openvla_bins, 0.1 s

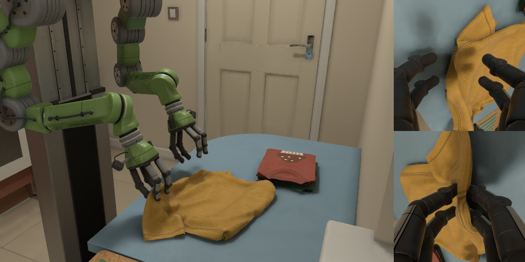R -101 166 962, 43 89 13, -74 27 62, 0, tips 19 -5 148, 18 8 149, -18 6 148, -18 -10 148. L -13 78 1172, 37 93 2, 73 -27 -62, 59, tips 18 38 147, 18 -37 147, -18 -37 147, -18 37 147. Base. Camera 574, 0 -93 -36

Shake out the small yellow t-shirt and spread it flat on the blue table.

136 119 123 127 128 127 0 128 128 128 128 128 128 128 128 128 128 128 128 130 121 127 126 129 126 120 128 128 128 128 128 128 128 128 128 128 128 128 128 128 128
